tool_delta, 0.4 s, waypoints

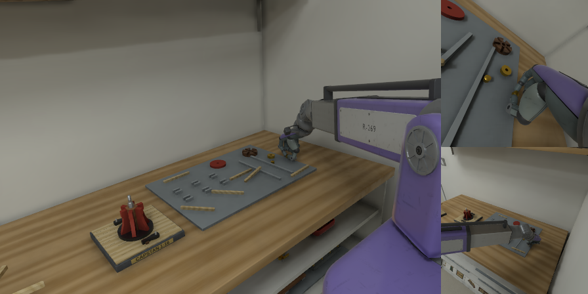R 211 487 1055, -1 100 -1, -39 0 92, 0, tips 18 36 103, 19 60 103, 7 35 83, -8 30 75, -17 31 66. Base. Camera 498, -3 37 93, 100 7 0

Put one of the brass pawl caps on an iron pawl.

R500500483t500501500i500497500m500498495r500499495l500499497 B500500500
